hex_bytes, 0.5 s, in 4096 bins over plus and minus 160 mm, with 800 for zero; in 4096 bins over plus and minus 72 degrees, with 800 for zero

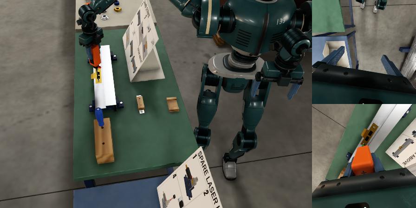R -281 844 1093, -1 100 -1, 57 1 82, 42. L 399 676 673, 0 100 0, 100 0 -8, 110. Base. Camera 1070, 1 74 68, 100 -2 0

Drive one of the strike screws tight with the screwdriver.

800800800800800800B66800800800800800800000800800800
